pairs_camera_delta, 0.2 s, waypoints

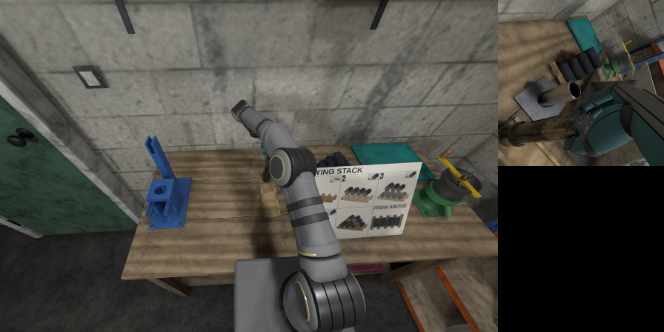R 85 -47 792, 1 81 59, 100 -4 4, 28, tips 9 22 105, 19 65 108, 3 60 107. Base. Head -3 50. Camera 761, 0 -64 -77

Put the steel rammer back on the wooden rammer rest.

position x=+1 y=+0 z=+0 rotation rx=+0.0 ry=-0.1 rz=+0.0 grip=+3 thumb thumb_x=+0 thumb_y=-1 thumb_z=-1 index index_x=+0 index_y=+3 index_z=-1 middle middle_x=+0 middle_y=+4 middle_z=+0 | base forward=+0 left=+0 turn_left=+0.0 | head pan=+0.1 tilt=+0.0
